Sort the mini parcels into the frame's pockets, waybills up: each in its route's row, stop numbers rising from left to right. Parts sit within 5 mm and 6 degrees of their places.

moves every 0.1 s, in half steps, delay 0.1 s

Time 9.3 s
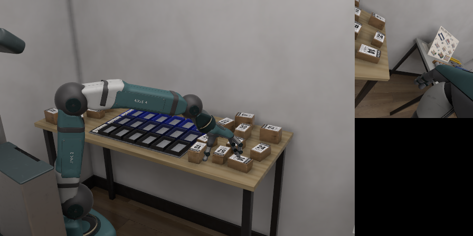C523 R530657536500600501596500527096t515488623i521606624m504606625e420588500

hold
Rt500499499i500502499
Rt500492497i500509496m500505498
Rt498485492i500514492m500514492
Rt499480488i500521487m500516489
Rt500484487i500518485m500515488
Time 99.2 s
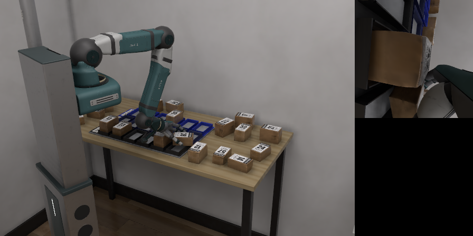C523 R496694644575565492514496599080t515500625i520595626m504595625e479575638

Rt500504500i501497500m500495500
Rt500502499i501499499m500495500
Rt500500499i501500499m500495500
Rt500502500i501499500m500495500
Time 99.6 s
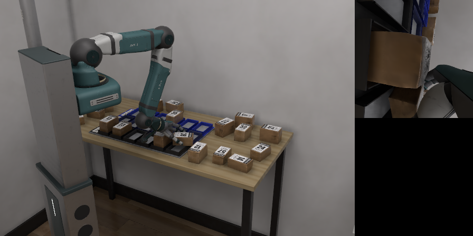C523 R496694644575565492514496599070t515505624i520592626m504589625e479575638

Rt500505500i501497500m500495500
Rm500495500
Rt500504500i501499499m500495500
Rt500504500i501498500m500495500
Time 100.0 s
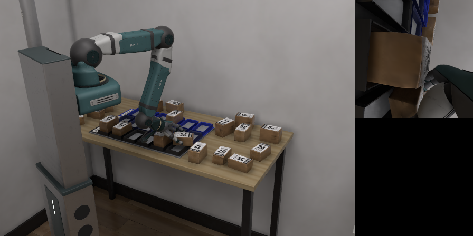C523 R496694645575566493514495599060t515510624i520587626m504582625e479575638

Rt500504500i501497500m500495500
R500500500500500500500t500504500i501496500m500495500
Rt500499500m500500499
Ri501496500m500501500
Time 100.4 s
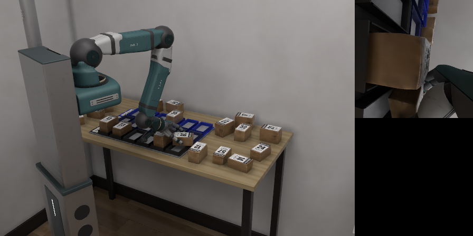C523 R496694645575566493514495599054t515511625i520582626m504579626e479575639

Ri501496500
Ri501499500m500503500
Rt500488500i501517500m500514500
R501502494497498498500i501521499
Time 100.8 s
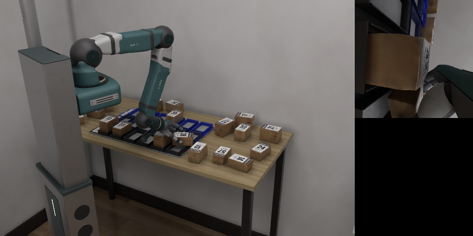C523 R496694645575566493514495599061t515508625i521583626m504585626e479575639

R501502494495498497500i501519498
Ri501511497
Ri502506498
Ri502503499
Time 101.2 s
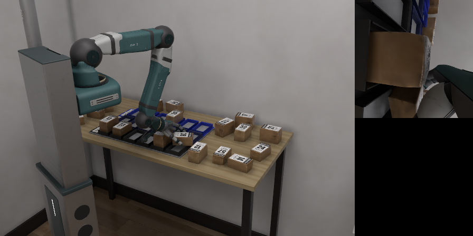C523 R496694645575566493514496599084t515499624i520601624m504594626e479574638

Ri502501500
Ri503499500
Ri503498501
R500492496i503498501
R501474494i502498500
R503460495i501498500
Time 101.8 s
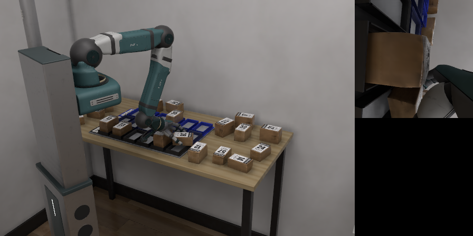C523 R496693645575566493513496599083t515498624i522598625m504594626e479572639

R503456495i499498500
R503468495i499498501
R502484497i499498500
hold
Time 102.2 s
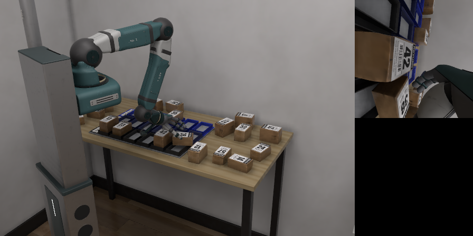C523 R496685644576565492513497599081t515498624i522596626m504594626e479565638

hold
hold
hold
R508480502501504507500t500494500i500507501m500508500
R517460503500510516500t500486497i500514497m500515498
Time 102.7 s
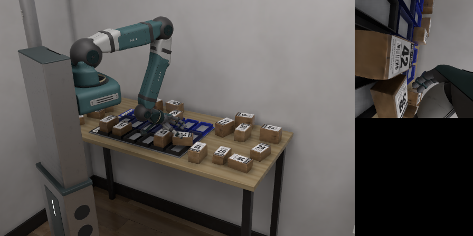C523 R496685644575565492514497599082t515498625i521595625m504595626e479563637

R535446503500520532500
R549448502498528545500
R557450504497534551500
R555458503498534549500
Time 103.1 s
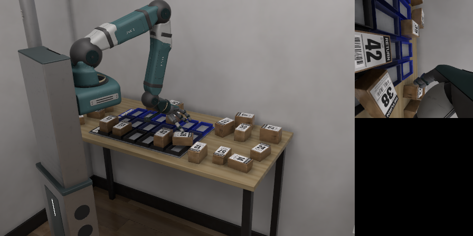C523 R503675644555581481529502596096t515485622i521604625m504609624e475539629

R545466505498530540500
R533478502497522530500
R518488501497512517500
hold
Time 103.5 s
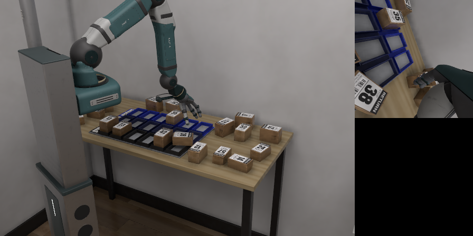C523 R511670645528592472544514589096t515485622i521604625m504609624e472529624

hold
hold
R480514498502492488500t500512503i500495501m500489502
R458528497505482475500i500495501
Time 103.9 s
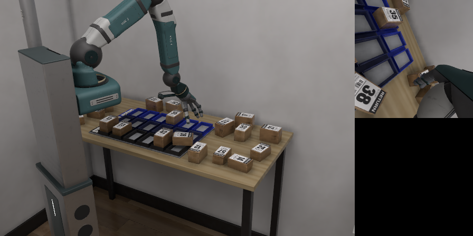C523 R511670645528592472545514588096t515485622i521604625m504609624e473530624

R435548498506472464500i500497500m500490501
R426562498507470458500t500506501i500502499m500495500
R440564497505476466500t500503500i500504498m500496500
R465554497504486480500t500501500i500506498m500499500
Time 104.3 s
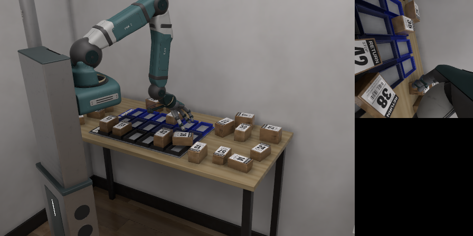C523 R499680644554583483529500596083t515498625i521595627m504597625e477549634

R485534498503494490500t500504501i500505499m500499500
Rt500501500i500505498
Ri500502499
Rt500499499i500501499
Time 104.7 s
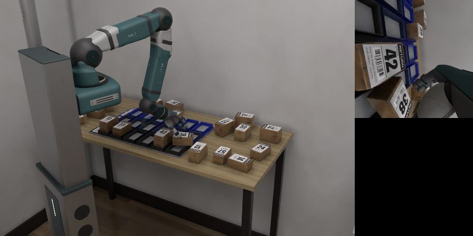C523 R496685644560579487525497597081t515500625i521598627m504595625e478556636

hold
Rt500499500
R500504500
R500510500t500503500i500507498m500499500
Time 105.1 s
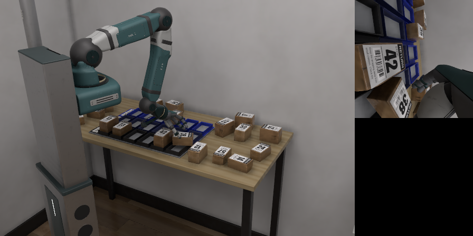C523 R496685644560579487525497597081t515499624i521595627m504595625e478556636

R500512500t500510501i500503499m500497500
R500512500t500499500i501505498m500499500
R500510500i501503499m500501500
R499510502
